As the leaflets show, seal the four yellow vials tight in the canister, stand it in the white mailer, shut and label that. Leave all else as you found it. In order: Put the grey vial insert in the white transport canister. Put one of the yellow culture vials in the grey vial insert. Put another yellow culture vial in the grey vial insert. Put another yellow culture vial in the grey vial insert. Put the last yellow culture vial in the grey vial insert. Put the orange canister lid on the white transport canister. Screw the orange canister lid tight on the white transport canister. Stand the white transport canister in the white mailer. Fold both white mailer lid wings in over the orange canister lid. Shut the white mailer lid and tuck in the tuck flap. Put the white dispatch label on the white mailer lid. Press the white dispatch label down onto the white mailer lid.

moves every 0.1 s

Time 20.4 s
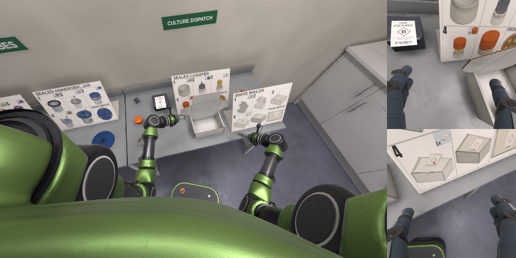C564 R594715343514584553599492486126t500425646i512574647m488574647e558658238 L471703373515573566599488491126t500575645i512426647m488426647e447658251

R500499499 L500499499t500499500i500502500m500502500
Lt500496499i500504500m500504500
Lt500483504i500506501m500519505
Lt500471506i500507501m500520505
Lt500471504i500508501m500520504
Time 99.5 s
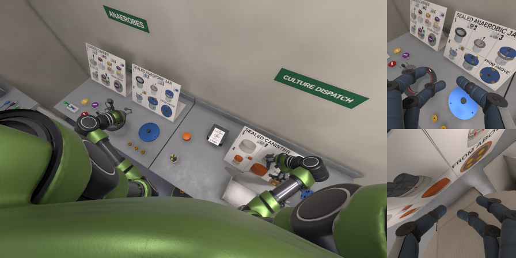C564 R606699281489598486536491407033t500483646i512549646m488516647e545657229 L403663359484562577599510512033t500517645i512451646m488484647e448658254

R566504455508517499500
R566505455508517499500
R567507456508516499500
R567508457507516498500
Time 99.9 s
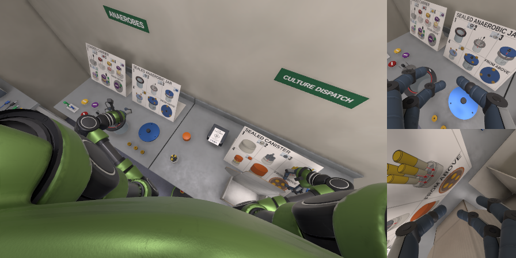C564 R625700268488599497518499402033t500483646i512549646m488516647e552658234 L403663359484562577599510512033t500517645i512451646m488484647e448658254

R568510460506515498500
R569512463505514497500
R570513467504513497500
R571515472502512496500
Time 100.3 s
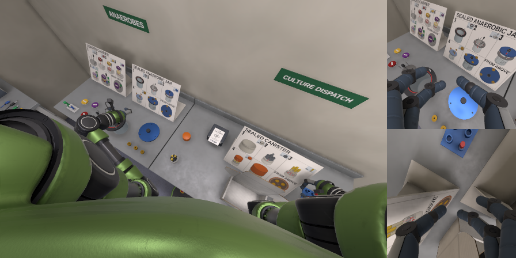C564 R646704257490599505503505400033t500483646i512549646m488516647e567657235 L403663359484562577599510512033t500517645i512451646m488484647e448658255

R571516478500511496500
R572518483499510495500
R572521488497510495500
R571523492496509495500
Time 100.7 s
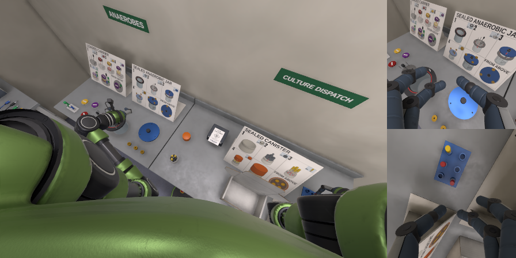C564 R668709251494600506492505400033t500483646i512549646m488516647e584653234 L403663359484562577599510512033t500517645i512451646m488484647e448658255

R567526497496509495500
R561528500495508495500
R547528502496508496500
R532525503497507497500
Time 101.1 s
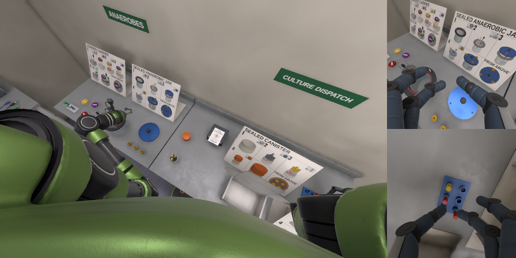C564 R688718251498600502483501401033t500483646i512549646m488516647e601646234 L403663359484562577599510512033t500517645i512451646m488484647e447658255

R517517502
hold
R502503500
hold
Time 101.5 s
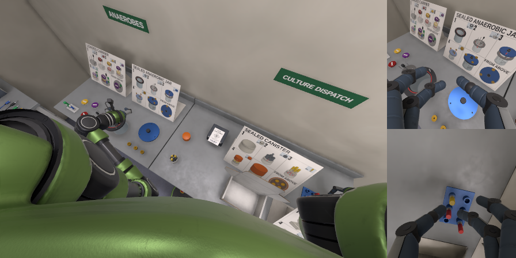C564 R692722251499600500479500402033t500483646i512549646m488516647e606643234 L403663359484562577599510512033t500517645i512451646m488484647e447658255

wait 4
R498499499
hold
hold
R498498499
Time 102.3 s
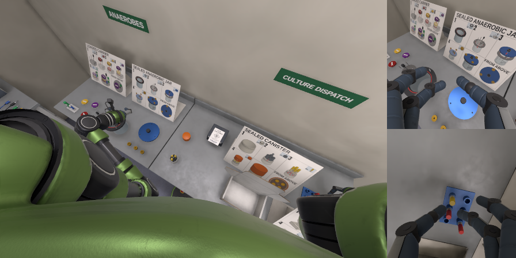C564 R692723251500600500479500402033t500483646i512549646m488516647e605643234 L403663359484562577599510512033t500517645i512451646m488484647e447658255

hold
hold
hold
R499509499
R499519499
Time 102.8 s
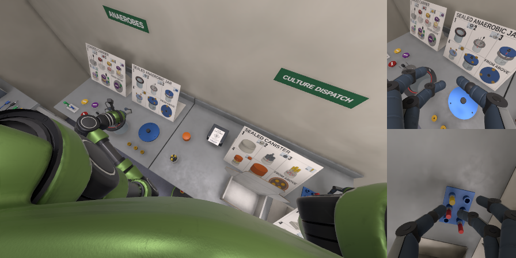C564 R692723251500600500479500402033t500483646i512549646m488516647e605643234 L403663359484562577599510512033t500517645i512451646m488484647e447658255

R499526499
R498525500
R498518500
hold
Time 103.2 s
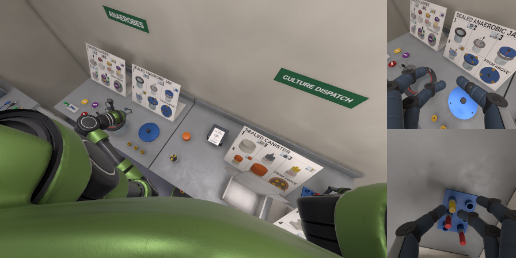C564 R692731251499600500479500402033t500483646i512549646m488516647e609641234 L403663359484562577599510512033t500517645i512451646m488484647e447658255

R499503499499500499500
R499500499
hold
hold
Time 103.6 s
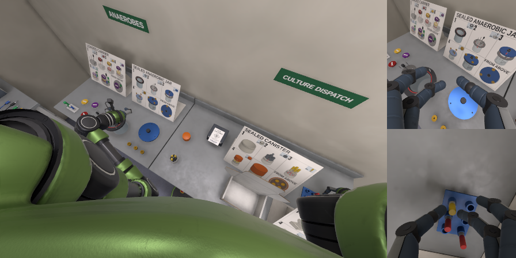C564 R692732251500600499479499402033t500483646i512549646m488516647e609641235 L403663359484562577599510512033t500517645i512451646m488484647e448658255

Rt500504500m500498500
Rt500506498m500495498
Rt500506498m500495498
Rt500506498m500495498
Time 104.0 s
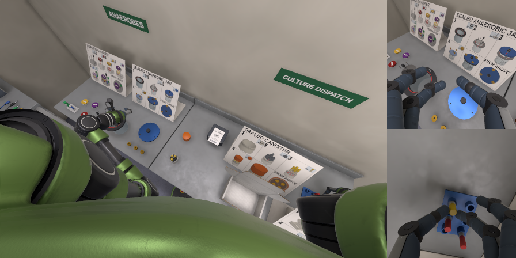C564 R692732251500600499479499402026t500488644i512549646m488513645e609641235 L403663359484562577599510512033t500517645i512451646m488484647e447658255

Rt500505499m500495498
Rt500505499m500495498
Rt500505498
hold
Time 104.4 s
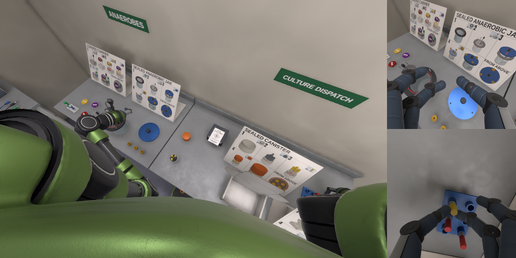C564 R692732251500600499479499402023t500491644i512549646m488513645e609641235 L403663359484562577599510512033t500517645i512451646m488484647e447658255

hold
R499490499t500504499
R499480499m500494498
R499470499
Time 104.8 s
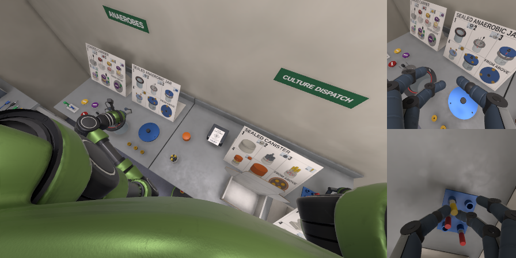C564 R692729251500600499479499402023t500491644i512549646m488513645e608642235 L403663359484562577599510512033t500517645i512451646m488484647e447658255

R499465499
R499467499
R498473499
R498482499
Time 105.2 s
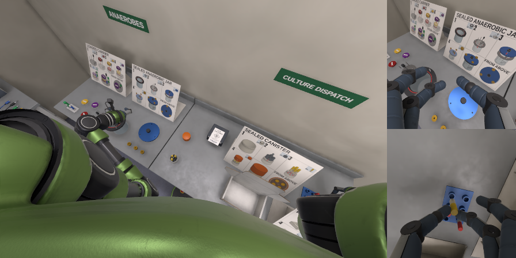C564 R692719251500600499479499402023t500491644i512549646m488513645e604644235 L403663359484562577599510512033t500517645i512451646m488484647e448658255

hold
hold
hold
hold
R488497502501499500500
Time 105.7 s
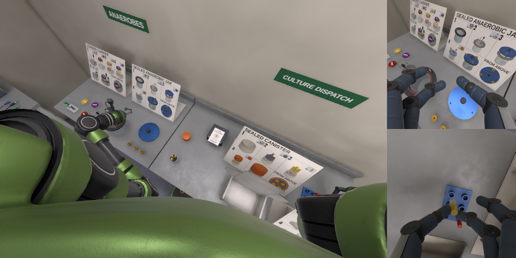C564 R692718251500600499479499402023t500491644i512549646m488513645e603645235 L403663359484562577599510512033t500517645i512451646m488484647e447658255

R476496505501497499500
R457491508502494498500
R443484509503491496500
R434474509504488493500
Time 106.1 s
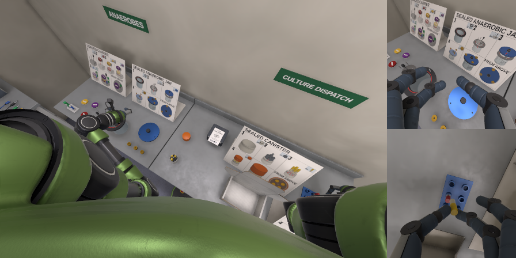C564 R684717253501600501482501402023t500491644i512549646m488513645e592650235 L402663359484562577599510512033t500517645i512451646m488484647e447658255

R431466508505485491500
R433459508506483489500
R435455510506481489500
R438456514506479489500
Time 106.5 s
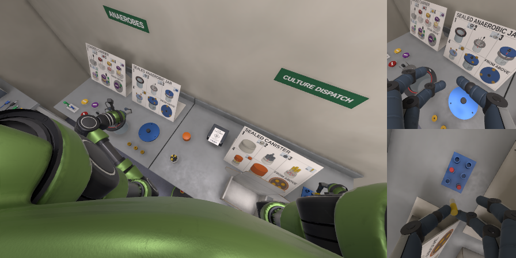C564 R663705256512599508500508400023t500491644i512549646m488513645e570657235 L403663359484562577599510512033t500517645i512451646m488484647e448658255

R439458519505477490500
R439464525503475492500
R439470532501474494500
R439478537499473496500
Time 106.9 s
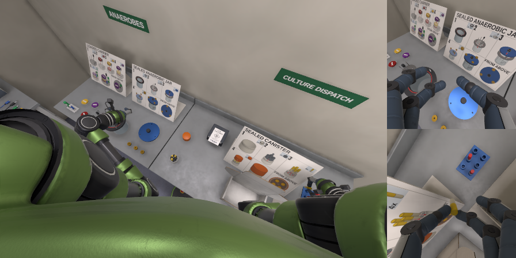C564 R644693264519597515526510404023t500491644i512549646m488513645e554658235 L403663359484562577599510512033t500517645i512451646m488484647e448658255

R439485541497473497500
R439490544496473498500
R438495545495474499500
R438498545494474500500
